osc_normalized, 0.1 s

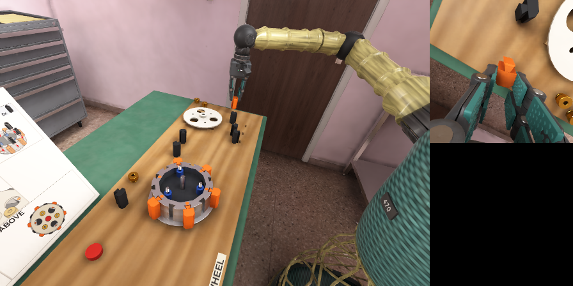R 650 -463 94, 0 1 -100, 96 27 0, 22. Camera 518 389 463, 18 -78 -60, -95 -30 10

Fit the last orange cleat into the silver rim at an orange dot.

[0.027, 0.137, 0.086, 0.005, -0.005, 0.098, 1.00]
